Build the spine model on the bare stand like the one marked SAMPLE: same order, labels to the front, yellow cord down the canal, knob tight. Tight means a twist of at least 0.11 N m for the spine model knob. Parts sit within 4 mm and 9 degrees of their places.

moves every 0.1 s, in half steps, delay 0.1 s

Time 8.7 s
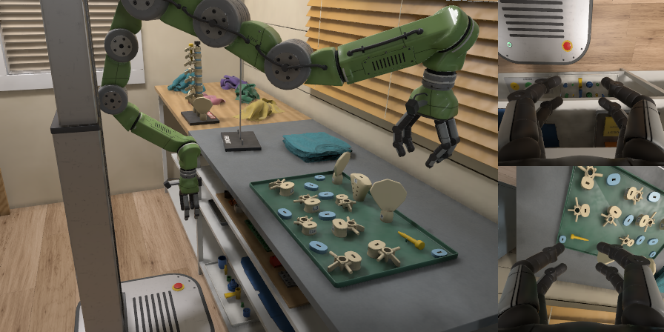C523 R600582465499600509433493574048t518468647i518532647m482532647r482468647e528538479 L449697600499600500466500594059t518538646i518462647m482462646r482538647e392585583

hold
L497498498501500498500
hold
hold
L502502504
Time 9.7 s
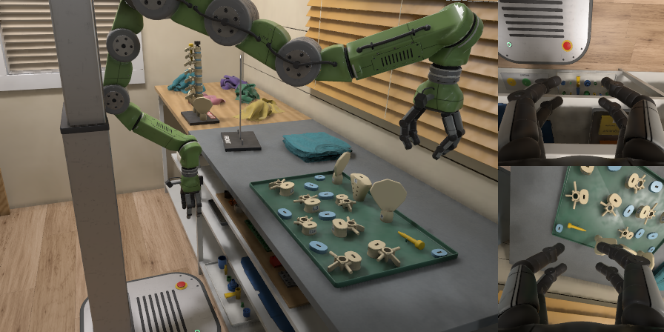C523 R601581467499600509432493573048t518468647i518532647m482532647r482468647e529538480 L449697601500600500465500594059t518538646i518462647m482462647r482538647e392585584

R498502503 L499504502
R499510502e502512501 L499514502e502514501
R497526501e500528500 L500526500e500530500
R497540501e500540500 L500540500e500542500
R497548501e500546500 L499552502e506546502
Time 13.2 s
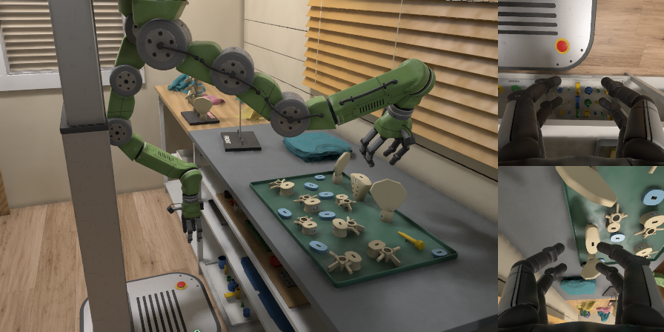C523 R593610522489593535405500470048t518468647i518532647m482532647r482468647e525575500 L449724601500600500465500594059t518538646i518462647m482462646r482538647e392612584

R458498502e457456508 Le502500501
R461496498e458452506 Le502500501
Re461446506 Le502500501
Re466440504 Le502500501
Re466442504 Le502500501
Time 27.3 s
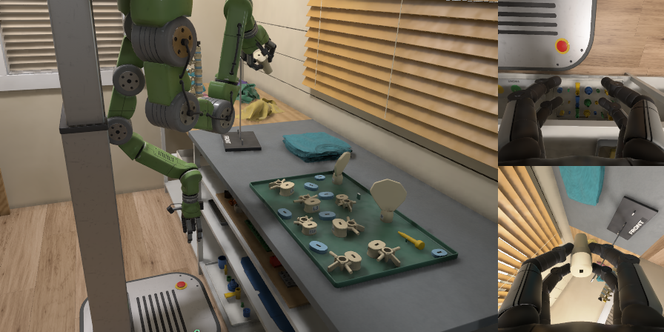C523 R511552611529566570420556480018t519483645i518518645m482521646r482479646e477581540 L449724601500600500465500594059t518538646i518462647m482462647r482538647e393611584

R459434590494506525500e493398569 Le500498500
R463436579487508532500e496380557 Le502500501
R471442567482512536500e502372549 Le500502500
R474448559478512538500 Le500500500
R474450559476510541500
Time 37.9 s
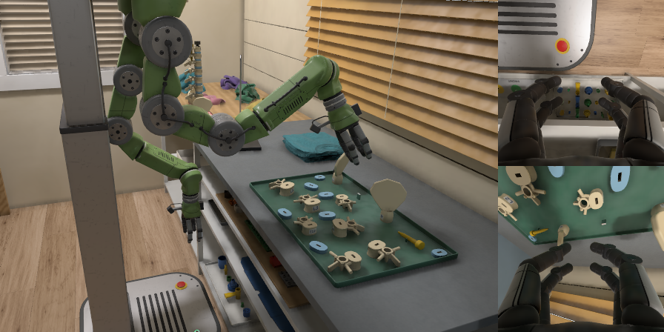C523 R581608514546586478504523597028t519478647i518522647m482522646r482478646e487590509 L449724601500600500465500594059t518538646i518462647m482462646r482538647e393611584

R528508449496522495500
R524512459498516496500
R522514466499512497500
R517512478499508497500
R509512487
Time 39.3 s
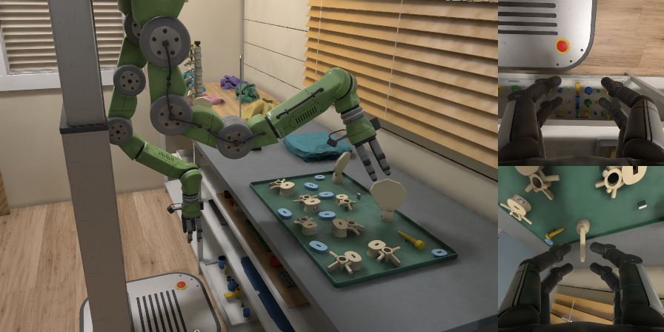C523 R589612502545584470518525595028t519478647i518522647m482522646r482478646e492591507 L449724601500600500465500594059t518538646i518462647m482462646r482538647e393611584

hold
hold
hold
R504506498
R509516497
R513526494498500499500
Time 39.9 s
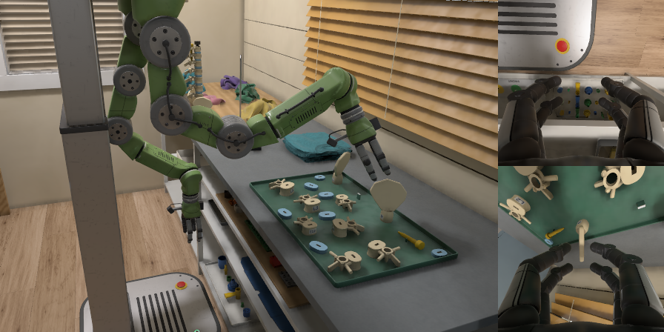C523 R590613503545584470518525595028t519478647i518522647m482522646r482478646e493591507 L449724601500600500465500594059t518538646i518462647m482462647r482538647e393611584

R518532490
R518534490
R515530491t500503500i500497500m500498500r500502500
R510518492t500505500i500495500m500496500r500504500
R504510493t500505500m500496500
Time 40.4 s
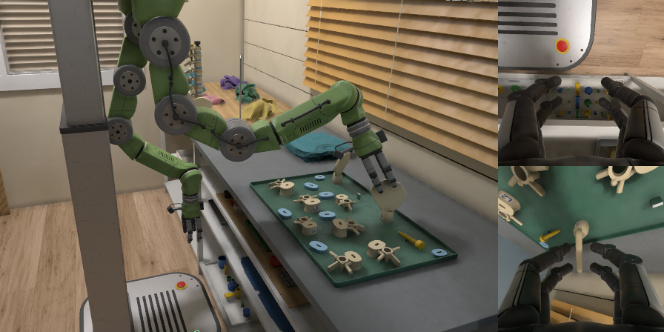C523 R594622501545584469518525595025t519480647i518521647m482521646r482479646e494593507 L449724601500600500465500594059t518538646i518462647m482462647r482538647e393611584

R499504497t500505500i500495500m500496500r500504500
Rt500505500i500495500m500496500r500504500
Rt500505500i500495500m500496500r500504500
Rt500505500i500495500m500496500r500504500
Rt500505500i500495500m500496500r500504500
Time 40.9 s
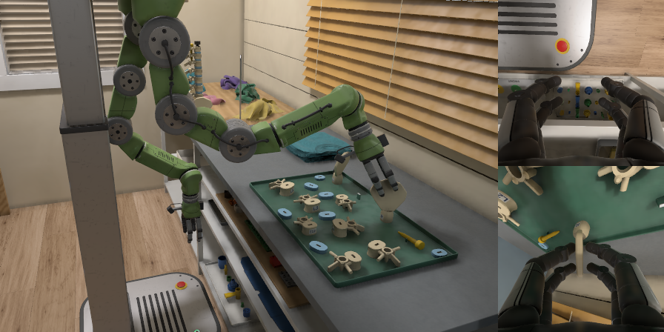C523 R595623500545584469518525595009t519488647i518513647m482515646r482485646e494593506 L449724601500600500465500594059t518538646i518462647m482462646r482538647e393611584

Rt500505500i500495500m500496500r500504500
Rt500500499i500499500m500495500r500504500
R498492499t500499499i500500499m500495500r500504500
R500484500t500502499i500497499m500499500r500501500
R500468500t500515494i500480491m500484492r500516492
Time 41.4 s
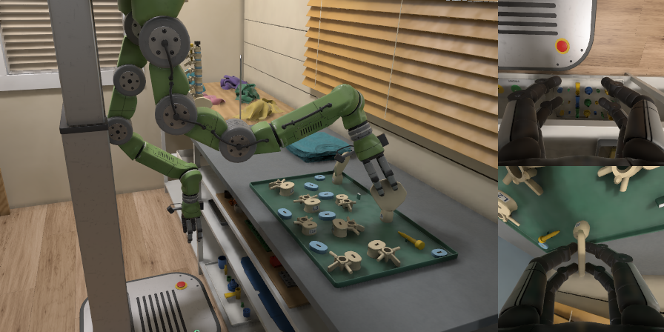C523 R595622500545584469518525595008t519489647i518512647m482511647r482488647e494593507 L449724601500600500465500594059t518538646i518462647m482462646r482538647e393611584

R499450502t500526487i500465480m500469481r500532481
R501430506t500532480i500456468m500459470r500541470
R504424517502502501500
R511428538
R522442562502502504500r500538472
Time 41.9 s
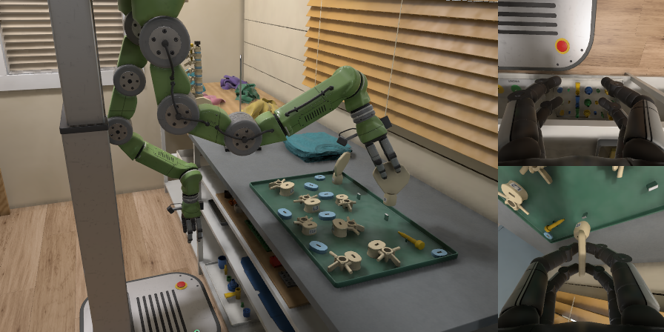C523 R596607502545584469519524595002t519492646i518510646m482509646r482491645e500585509 L449724601500600500465500594059t518538646i518462647m482462647r482538647e393611584

R529460592504502505500
R529476614506504506500
R524486625506504506500
R516488630505504503500
R503492633505504503500
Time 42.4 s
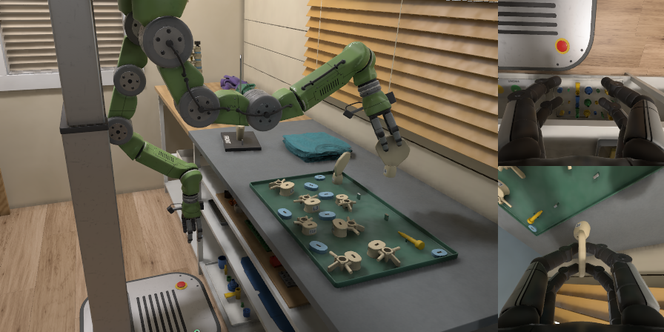C523 R603599533539587471521522595002t519492646i518510646m482509646r482491645e512572524 L449724601500600500465500594059t518538646i518462647m482462646r482538647e393611584

R493492633504504505500
R482492631504502505500
R473494630503502502500
R461496627503504502500
R452496622501504503500
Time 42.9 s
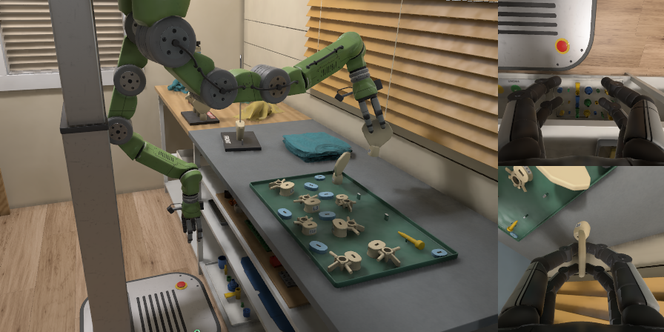C523 R599598565535589471524521595002t519492646i518510646m482509646r482491645e515558543 L449724601500600500465500594059t518538646i518462647m482462646r482538647e393611584

R449496608501504503500
R454498589
R464498563502502501500
R476498537
R487498516
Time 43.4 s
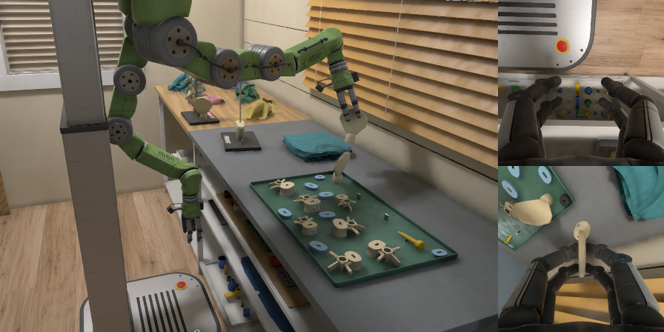C523 R588598589532590470526522594002t519492646i518510646m482509646r482491645e512549555 L449724601500600500465500594059t518538646i518462647m482462647r482538647e393611584

hold
hold
hold
hold
hold
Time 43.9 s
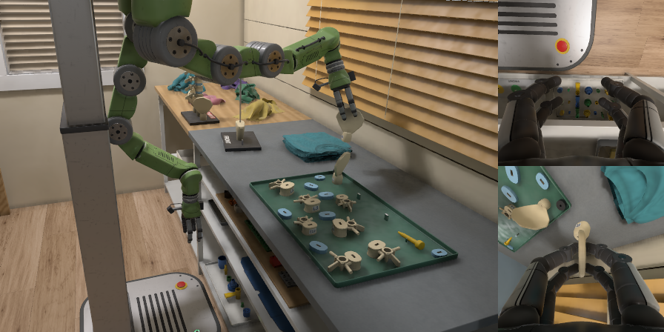C523 R587598590532590470526522594002t519492646i518510646m482509646r482491645e512549555 L449724601500600500465500594059t518538646i518462647m482462646r482538647e393611584

R499496494
hold
hold
hold
B500503500
B500512500
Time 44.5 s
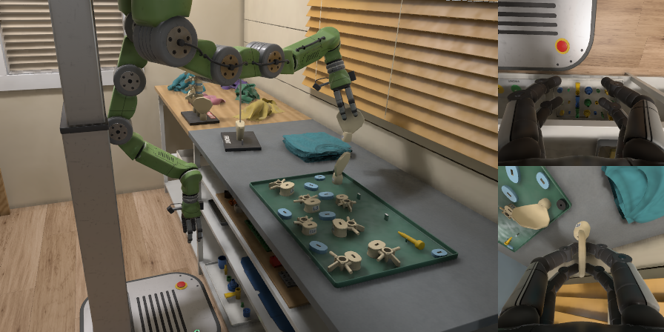C523 R587598590532590470526522594002t519492646i518510646m482509646r482491645e512549556 L449724601500600500465500594059t518538646i518462647m482462646r482538647e393611584

B500525500
B500537500
B500547500
B499554501
B499558501
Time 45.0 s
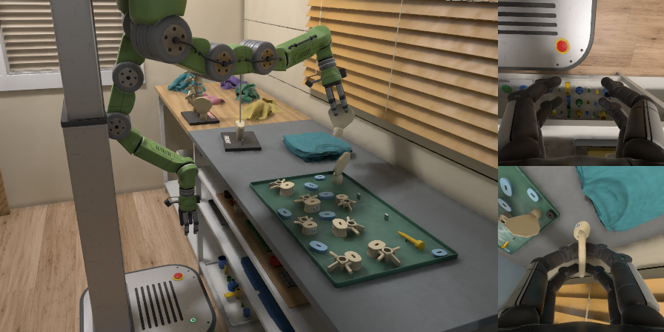C523 R579598612532590470526522594002t519492646i518510646m482509646r482491645e504549575 L440724623500600500465500594059t518538646i518462647m482462647r482538647e386611603

B500557500
B500553500
B499546500
B499537500
B500525500
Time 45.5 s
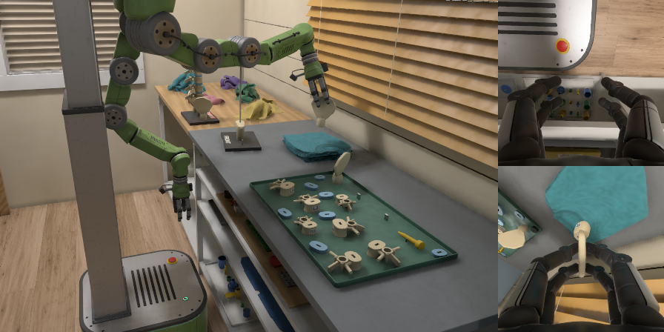C523 R570598634532590470526522594002t519492646i518510646m482509646r482491645e495549599 L432724645500600500465500594059t518538646i518462647m482462646r482538647e376611628

B500512500
hold
hold
Rt499529481
hold
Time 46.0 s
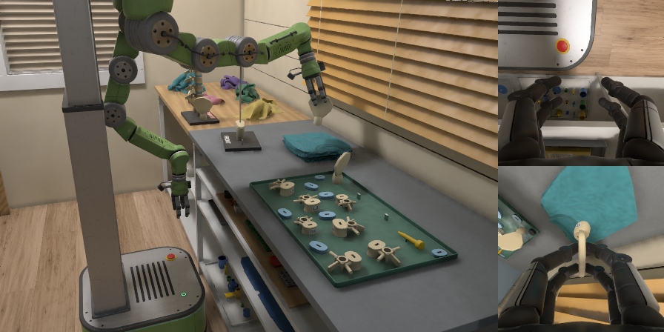C523 R570598636532590471526522594002t519492646i518510646m482509646r482491645e494549602 L431724647500600500465500594059t518538646i518462647m482462646r482538647e375611630

hold
hold
hold
hold
E499500
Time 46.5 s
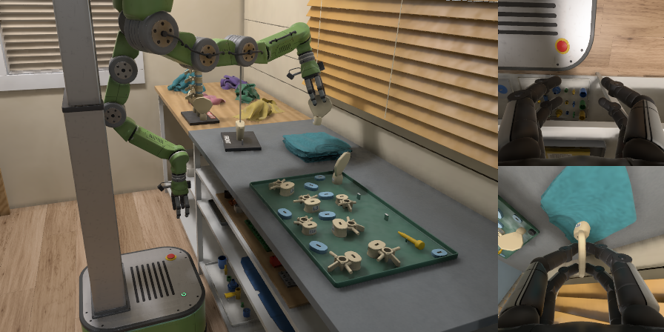C523 R569598637532590470526522594002t518492646i518510646m482509646r482491645e494549602 L431724647500600500465500594059t518538646i518462647m482462647r482538647e375611630

E486501
E459504
E425508
E399510
E390511
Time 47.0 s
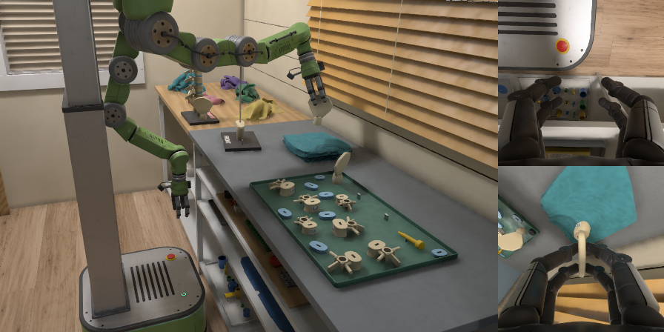C523 R569598637532590470526522594002t518492646i518510646m482509646r482491645e494549602 L431724647500600500465500594059t518538646i518462647m482462646r482538647e375611630

E402510
E431507
hold
hold
hold
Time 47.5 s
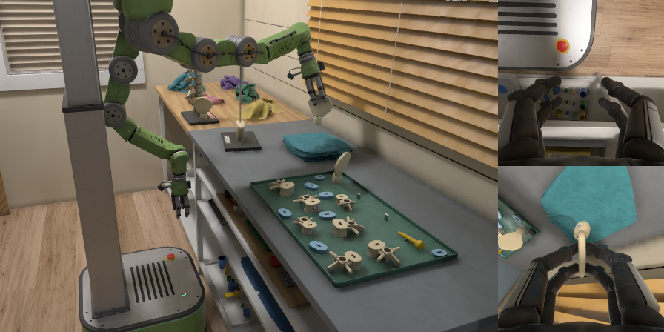C523 R569598636532590470526522594002t518492646i518510646m482509646r482491645e494549602 L431724647500600500465500594059t518538646i518462647m482462647r482538647e375611630

hold
hold
hold
R486494507
R471488515498500500500
R447482530496502500500
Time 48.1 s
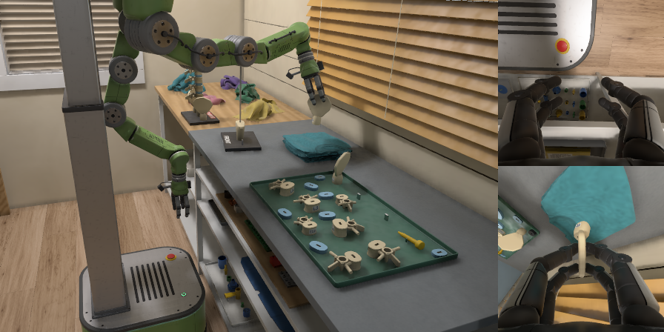C523 R567597638532590470526522594002t518492646i518510646m482509646r482491645e492549603 L431724647500600500465500594059t518538646i518462647m482462646r482538647e375611630

R428478543496504500500
R406474556496504498500
R390478560494504498500
R382486559494504498500
R378494555494506496500
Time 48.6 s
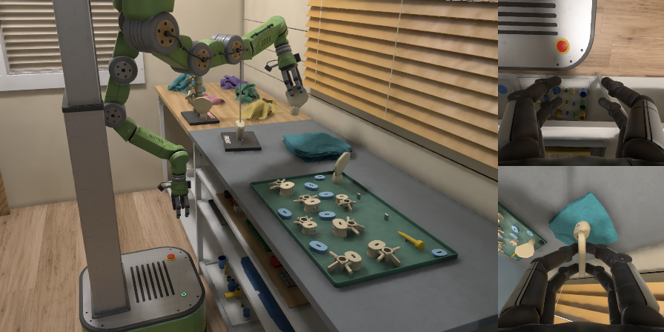C523 R542592653532588465529525592002t518492646i518510646m482509646r482491645e479548611 L431724647500600500465500594059t518538646i518462647m482462646r482538647e375611630

R376504549494506496500
R376512545496506496500
R379522539498506494500e435508521
R387528532498504494500e439510514
R399532524500504496500e446514510 Le500502500
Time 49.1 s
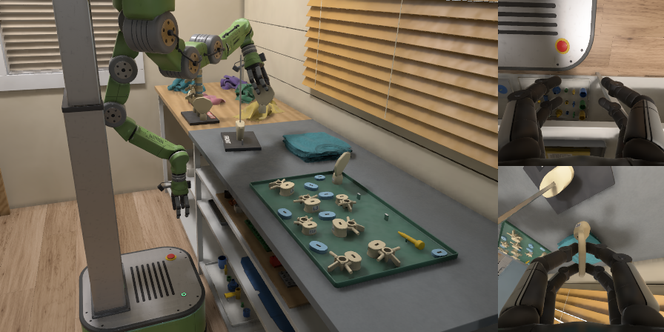C523 R511596665536585461535526590002t518492646i518510646m482509646r482491645e462550617 L431724647500600500465500594059t518538646i518462647m482462647r482538647e375610631

R413532517500504496500
R430530511500504496500
R446526508
R460524504500502498500t501529482m500460470r500538473
R474520501
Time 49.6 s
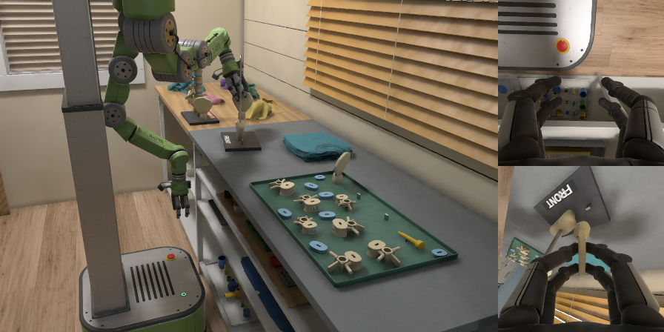C523 R494604668537584460538525589002t518492646i518510646m482509646r482491645e452555618 L431724647500600500465500594059t518538646i518462647m482462646r482538647e375611631

R486516501
R496512498
R498508498
R500506498
hold
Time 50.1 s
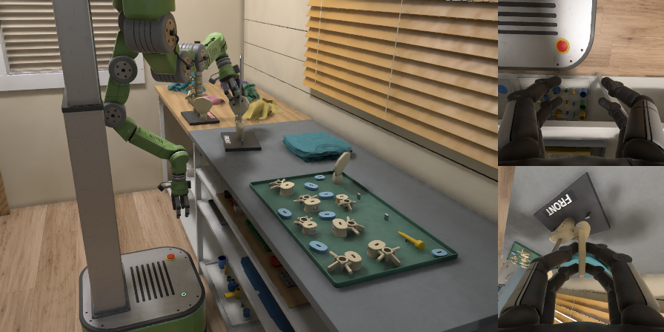C523 R492607669537584460538525589002t519492646i518510646m482509645r482491645e451558618 L431724647500600500465500594059t518538646i518462647m482462646r482538647e375611631

R498498496502500500500
hold
hold
R500498498
hold
hold
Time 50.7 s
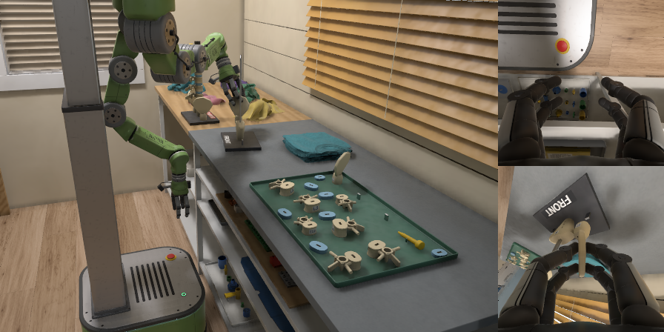C523 R492608669537584461538525589002t519492646i518510646m482509645r482491645e451558618 L431724647500600500465500594059t518538646i518462647m482462646r482538647e375611631

hold
R498508498500498500500
R496520500500496502500e498510498
R496530502502496502500e498512498
R496530502502496502500
R498522500
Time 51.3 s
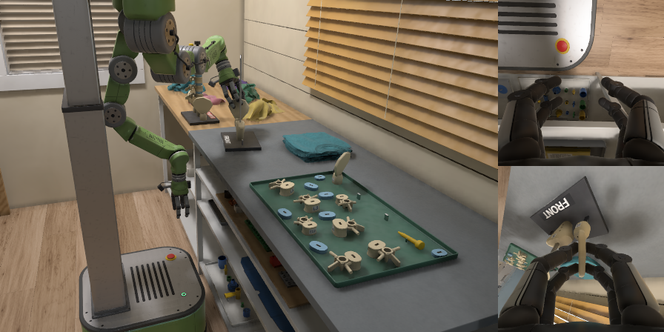C523 R492613669537585462536525590002t519492646i518510646m482509645r482491645e451561618 L431724647500600500465500594059t518538646i518462647m482462646r482538647e375611631

R498510498
R498504498
hold
hold
hold
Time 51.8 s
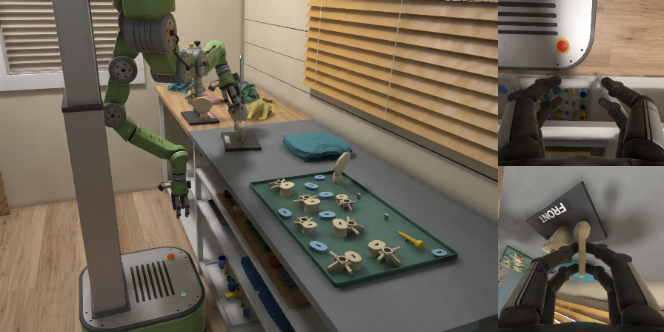C523 R491615670537585462535525590002t519492646i518510646m482509645r482491645e451562618 L431724647500600500465500594059t518538646i518462647m482462646r482538647e375611631

hold
R500502496
R500508496
R498514498
R498518498
R498516498
R498510496t499522487i500465478m500468479r500530481
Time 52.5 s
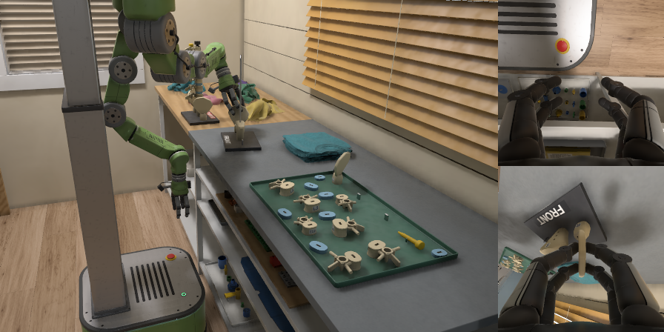C523 R491619669537585462535525590002t519492646i518510646m482509645r482491645e451564618 L431724647500600500465500594059t518538646i518462647m482462646r482538647e375611631

Rt500508496i500487494m500488494r500511495
R498502496t500499500i500501500m500500501r500500501
R500500498m500501500r500499500
Rt500499500i500502500m500502500r500499500
Rt500498499m500502499r500499499
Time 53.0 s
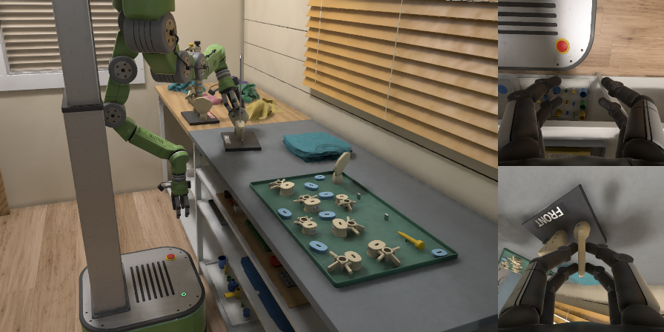C523 R491619670537585462535525590007t519490647i518513647m482512646r482489646e451565618 L431724647500600500465500594059t518538646i518462647m482462646r482538647e375611630

Rt500494500i500505500m500505500r500495500
Rt500493500m500506500r500494500
Rt500495501m500504501
hold
Rr500500501
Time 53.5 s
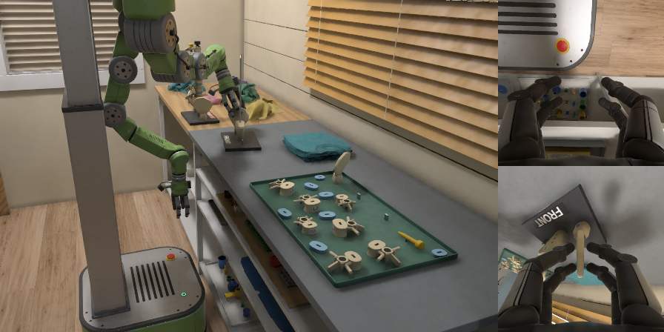C523 R491620670537585462535525590019t519483647i518517647m482517647r482483647e451565618 L431724647500600500465500594059t518538646i518462647m482462647r482538647e375611631

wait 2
R494488502
R486474509
R479454517
R475438523t500498500i500502500m500502500r500497500
R487432521500498506500t500495500i500505500m500505500r500495500
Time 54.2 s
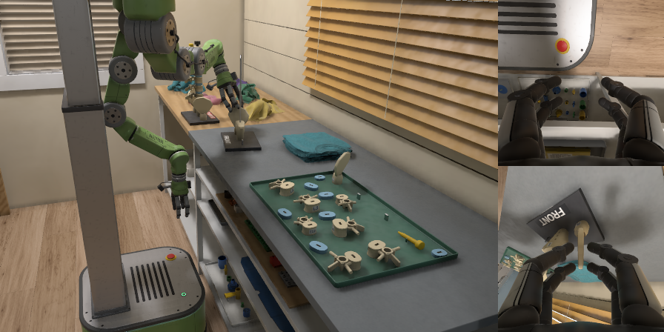C523 R488611673537585462535525590020t519482647i518518647m482517647r482483647e450558621 L431724647500600500465500594059t518538646i518462647m482462647r482538647e375611631

R508438510498496512500
R546456490497492520500
R577476469497488528500
R602490448499486534500
R614498434503484536500e585486461 Le500500500
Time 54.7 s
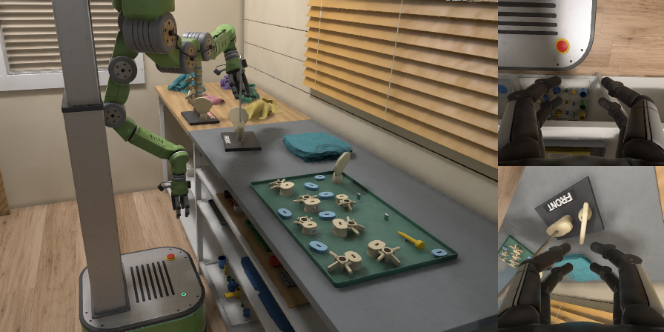C523 R501602670523590463521532592029t519478647i518522647m482522647r482478647e461548620 L431724647500600500465500594059t518538646i518462647m482462647r482538647e375611631

R617500423505482534500
R613498420509482532500
R609498414511480532500e578504443
R605498408515478529500e576506439
R598496404517478525500
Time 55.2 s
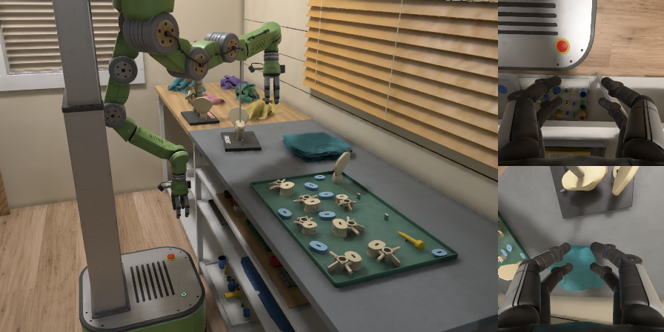C523 R534602646498597475493524597029t519478647i518522647m482522647r482478647e483547605 L431724647500600500465500594059t518538646i518462647m482462647r482538647e375611630

R594494398521478521500
R588496393523476519500
R584496389525476515500
R578496385526476511500e547512420
R571498381526476509500e541512418
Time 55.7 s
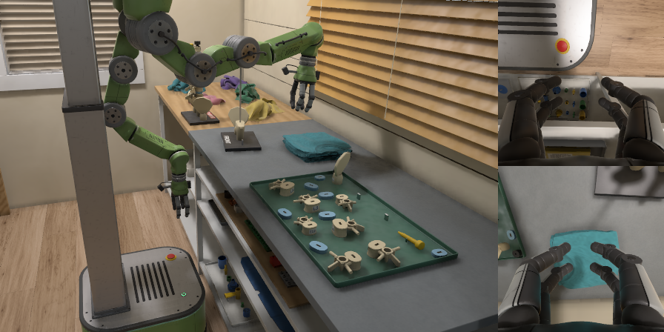C523 R556602618486599496469500595029t519478647i518522647m482522647r482478647e497549585 L431724647500600500465500594059t518538646i518462647m482462647r482538647e375611630

R563498377528476505500
R557498374528476499500
R551502370528476495500
R543504370528476493500
R535506369528476489500
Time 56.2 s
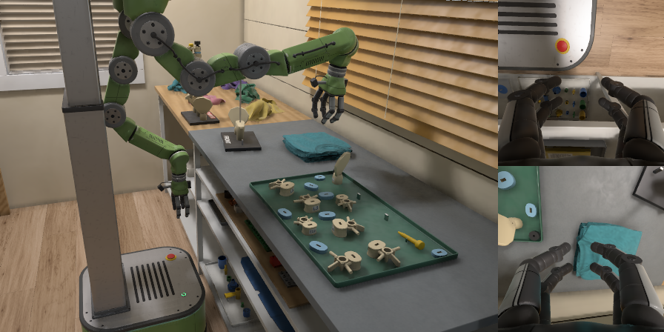C523 R570602589486598516451479584029t519478647i518522647m482522647r482478647e504552561 L431724647500600500465500594059t518538646i518462647m482462646r482538647e375611630

R529508369525476485500
R521512375521478483500
R516510383519480481500
R508512398517482481500
R503512414513486483500e488510446
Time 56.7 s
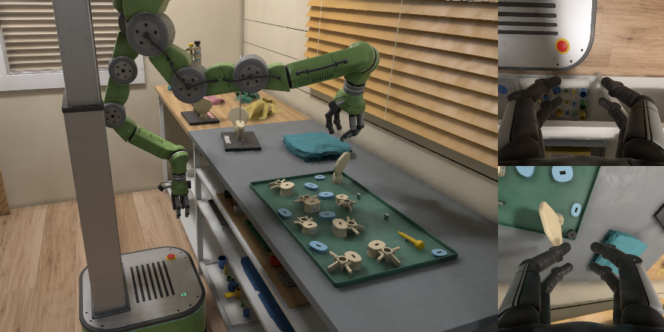C523 R576606555496593536430472566029t519478647i518522647m482522647r482478647e503558541 L431724647500600500465500594059t518538646i518462647m482462647r482538647e375611630

R499514432509488486500
R498514446508490488500
R497516462506494490500
R499514476504496492500
R498514490
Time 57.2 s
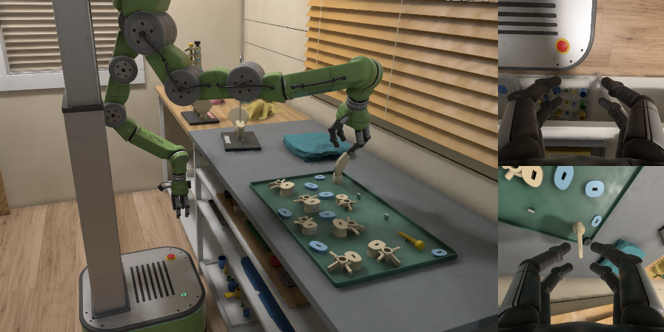C523 R577610544502591541423475559029t519478647i518522647m482522647r482478647e500561533 L431724647500600500465500594059t518538646i518462647m482462646r482538647e375611630

R498512498
hold
hold
hold
hold
hold
